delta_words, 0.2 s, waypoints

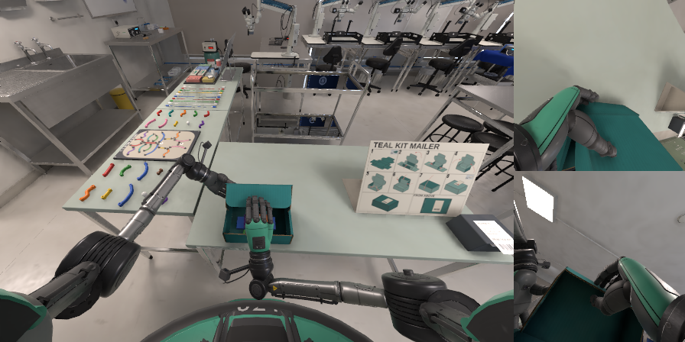R -18 458 295, -8 3 100, 0 -100 3, 21, tips 15 27 124, 20 62 125, 4 64 125, -13 62 121, -28 62 109. L -66 534 407, 90 19 -38, 0 -89 -46, 96, tips 14 11 123, 21 -106 124, 4 -106 125, -13 -107 122, -29 -105 101. Base. Head 0 45. Camera 1426, 0 73 69, 100 0 0

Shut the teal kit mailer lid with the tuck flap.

R down 10 near 1 tipnear 2 ccw 1 open 35t500483500i501531495m500518500r502522498l500518500 L right 0 tipaway 0t500500500i500501500m500500500r500501500l500504502 B500500500
